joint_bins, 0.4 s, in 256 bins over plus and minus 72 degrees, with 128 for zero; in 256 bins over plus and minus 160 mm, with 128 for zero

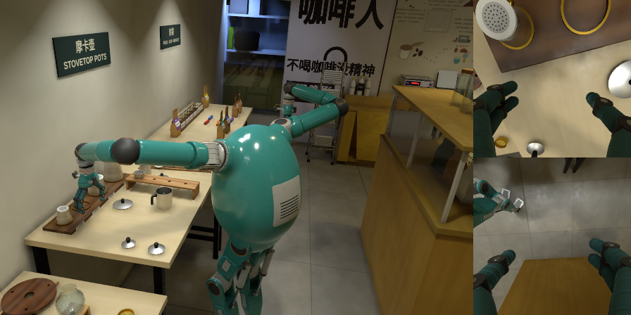R joints 95 138 -75 125 115 -97 65, 195 -490 1108, -1 -1 -100, 58 -82 0, 100, tips 0 -60 145, 12 58 146, -12 58 147. L joints 70 106 -79 92 -73 71 -72, 358 576 946, 0 0 -100, 31 -95 0, 94, tips 0 56 146, 12 -55 147, -12 -55 146. Torso joints 481. Base. Camera -961 1076 1734, 64 -66 -39, -70 -71 5

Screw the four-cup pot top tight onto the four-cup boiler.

128 129 129 129 128 128 128 204 128 128 128 128 128 128 128 128 128 128 128 128 128 128 127 127 191 128 128 128 128 128 128 128 128 128 128 146 105 147
